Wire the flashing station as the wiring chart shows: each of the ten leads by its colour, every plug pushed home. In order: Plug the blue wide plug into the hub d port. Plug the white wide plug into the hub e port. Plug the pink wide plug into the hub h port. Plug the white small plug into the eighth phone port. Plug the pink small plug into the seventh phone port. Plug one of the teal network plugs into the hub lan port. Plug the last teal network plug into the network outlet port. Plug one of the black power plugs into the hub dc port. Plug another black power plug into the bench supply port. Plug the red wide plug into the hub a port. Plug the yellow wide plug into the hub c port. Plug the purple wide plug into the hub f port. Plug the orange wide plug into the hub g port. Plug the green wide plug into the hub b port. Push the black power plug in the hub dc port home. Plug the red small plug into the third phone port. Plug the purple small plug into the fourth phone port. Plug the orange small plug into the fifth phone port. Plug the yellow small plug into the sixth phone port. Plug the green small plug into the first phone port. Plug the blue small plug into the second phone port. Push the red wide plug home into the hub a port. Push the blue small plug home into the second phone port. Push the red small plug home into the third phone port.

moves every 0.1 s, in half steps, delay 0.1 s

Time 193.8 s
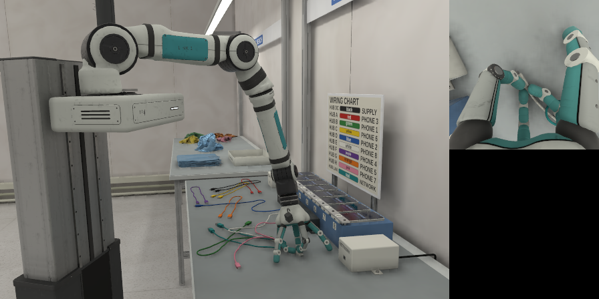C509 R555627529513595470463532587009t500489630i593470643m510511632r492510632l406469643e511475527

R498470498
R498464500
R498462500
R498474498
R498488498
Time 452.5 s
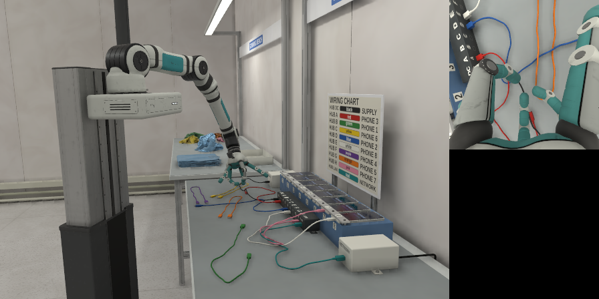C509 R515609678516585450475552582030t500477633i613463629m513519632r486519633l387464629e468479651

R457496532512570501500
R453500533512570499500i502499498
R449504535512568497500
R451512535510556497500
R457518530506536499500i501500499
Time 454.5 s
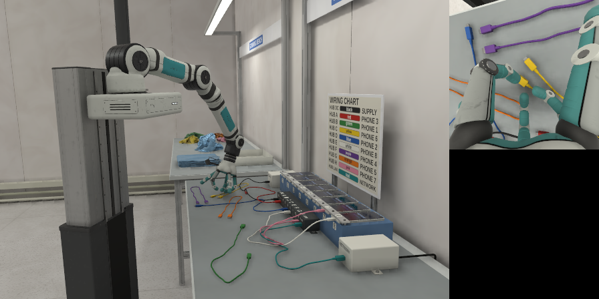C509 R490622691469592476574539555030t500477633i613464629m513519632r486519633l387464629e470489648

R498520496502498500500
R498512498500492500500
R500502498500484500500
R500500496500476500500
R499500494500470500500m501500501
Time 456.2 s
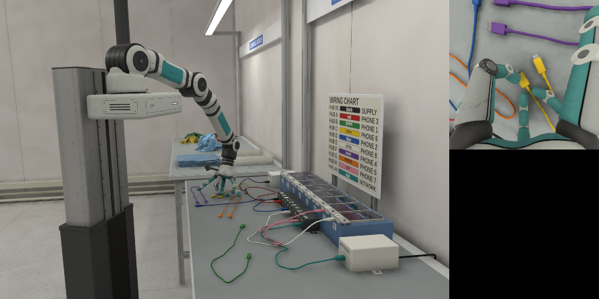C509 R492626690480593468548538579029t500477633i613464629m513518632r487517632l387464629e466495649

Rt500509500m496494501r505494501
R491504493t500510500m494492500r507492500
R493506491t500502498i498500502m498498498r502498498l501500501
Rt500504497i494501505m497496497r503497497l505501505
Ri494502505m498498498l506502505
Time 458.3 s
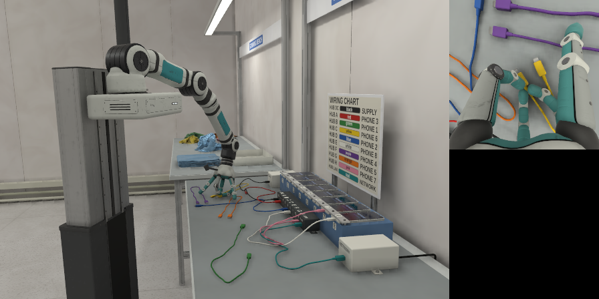C509 R491625689480592467548539579009t500489630i597468642m509510632r491510632l407470643e466492650

R498464498
R498462498
R500474498
hold
hold
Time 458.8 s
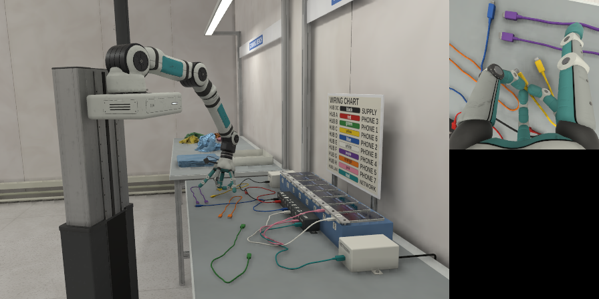C509 R491618689480592467548539579009t500489630i597468642m509510632r491510632l407470643e467484651

R498498498
R498496496
R501494488498490500500
R504492476496478500500
R506490463496468502500
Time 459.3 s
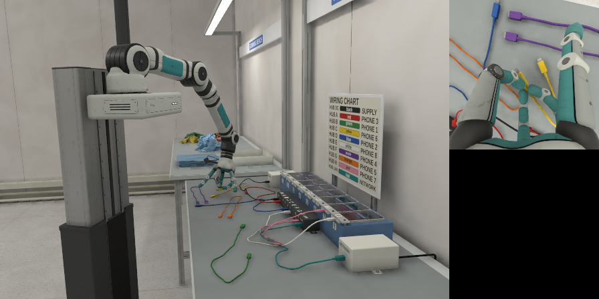C509 R491617687482592465543540581009t500489630i597468642m509510632r491510632l407470643e467484651

R510486457496458502500
R510484455494454501500
R509486453494454501500
R511490453494454501500
R514490454494452499500
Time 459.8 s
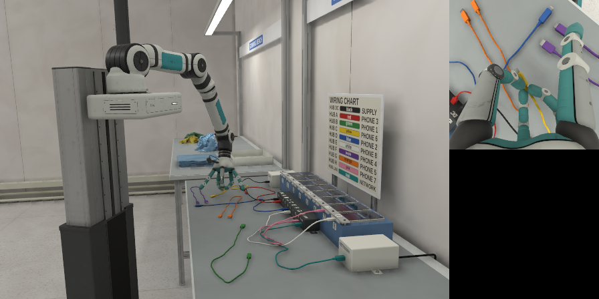C509 R495614675496590456507544590009t500489630i598468642m509510632r491510632l407470643e466475652

R516494456496452498500
R516496456496454498500
R516498458496454498500
R518498458496452498500
R520498458498454498500
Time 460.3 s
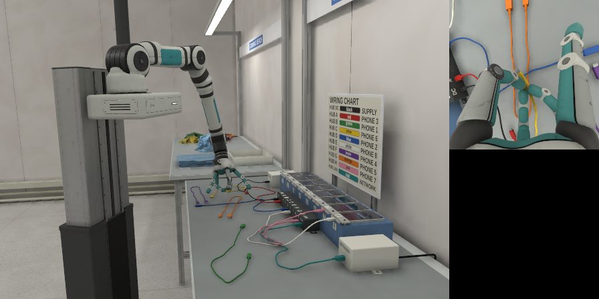C509 R500614664517588456467547582009t500489630i598468642m509510632r491510632l407470643e466468652

R518498456498454496500
R518498458498452496500
R518500458498454496500
R520498456498454496500
R520498456498452496500
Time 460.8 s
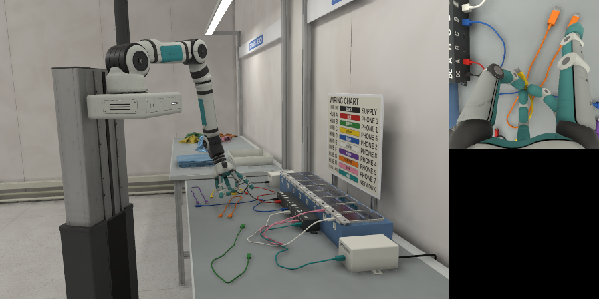C509 R507614652537586466436550558009t500489630i598468642m509510632r491510632l407470643e467462650

R524500457498454496500
R526502459498456496500
R530504461500454496500
R534506460500454496500
R540508460499454494500
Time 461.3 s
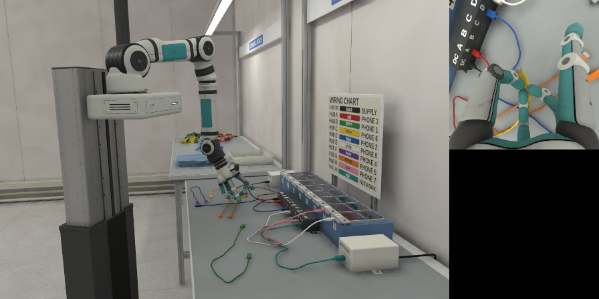C509 R515615642551585485419553524009t500489630i598468642m509510632r491509632l407470643e475460644

R546508459499454494500
R557512466500458496500
R570518473502466498500
R575518485502476500500
R570516493500486502500
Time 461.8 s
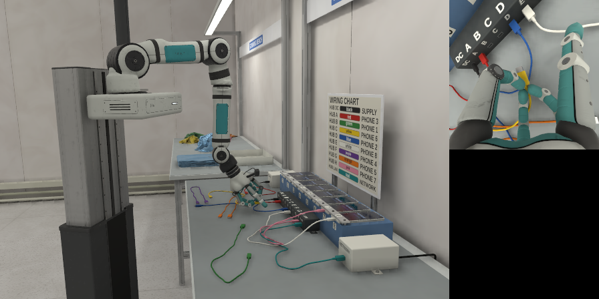C509 R531619633555583505417555493009t500489630i598468642m509511632r491509632l407470643e491464629

R558514500
R547512503500498500500
R541512504
R538510502
R524506502
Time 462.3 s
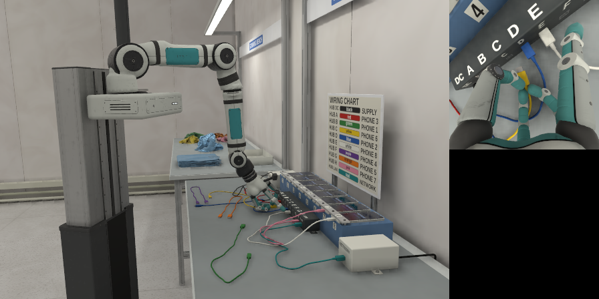C509 R546623634554584507417554489009t500489630i598468642m509511632r491509632l407470643e496470621

hold
hold
hold
hold
hold
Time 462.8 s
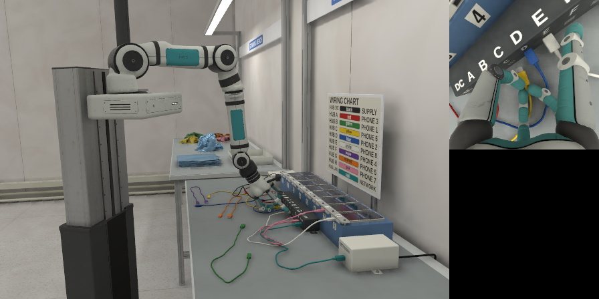C509 R548624634554584507417554489009t500489630i598468642m509510632r491509632l407470643e497471620

hold
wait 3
R500498500500494496500
R502500504497488492500
R502500504495486492500
R502500504495486492500
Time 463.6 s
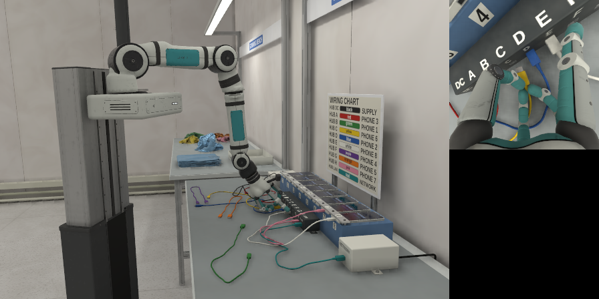C509 R549624635556583509419556485009t500489630i598468642m509511632r491509632l408470643e497472620

R502500502
hold
hold
hold
R496496500t500500501i504498497l496500498
R492494501t500499502i512495491m498500500r501501500l487497493
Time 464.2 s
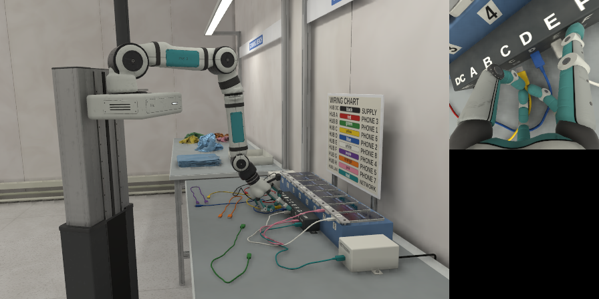C509 R550624635558581510422559479009t500489630i598469641m509511632r491509632l411470645e497473620

R490494499t500497502i509496493m499501501r501502501l485496492
R488494497t500497502i513495489r500502501l482495489
Rr501502501l478495484
Ri507498494l486496488
Rm499500499r501502500l492498493
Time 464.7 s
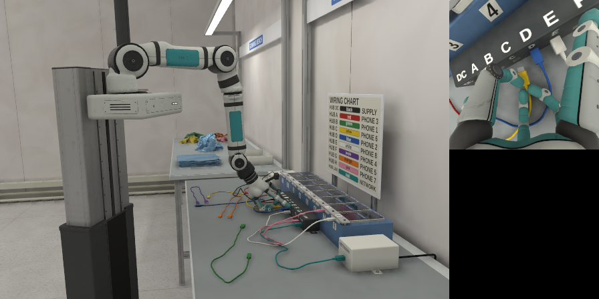C509 R548624635558581510422559479012t500486633i611464631m509512633r491510633l392465633e497472620

Rm498500499r501502500l498499498
hold
Rm498499499
hold
R496498502 B500499500
